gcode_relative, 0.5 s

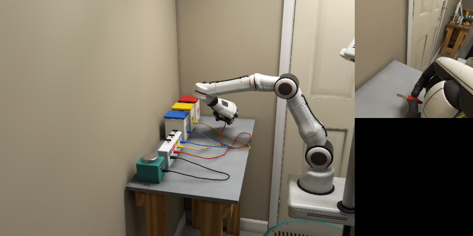R 537 -242 903, 12 -47 -88, -98 -20 -3, 0, tips 24 50 155, 26 78 157, 9 63 89, -15 60 80, -31 59 72. Base. Camera 282 1539 1624, 27 -89 -36, -96 -27 -4

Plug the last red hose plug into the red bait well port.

G91 G1 X27.5 Y-61.4 Z3.2 A0.0 B-2.3 C19.3 S0.3
